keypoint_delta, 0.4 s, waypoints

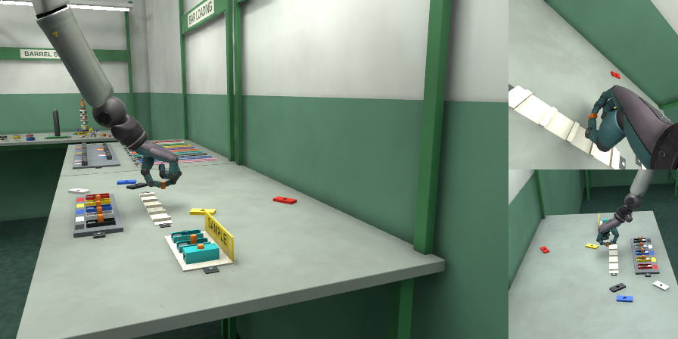R -234 250 1057, 4 100 2, 91 -5 42, 1, tips 18 34 106, 19 56 108, 6 44 65, -9 40 58, -21 40 52. Base. Camera 302, 0 19 98, 100 1 0

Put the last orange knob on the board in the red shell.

R363501544505499501497500497t502515491i504484490m500502498r499503498l500502498 B500500500
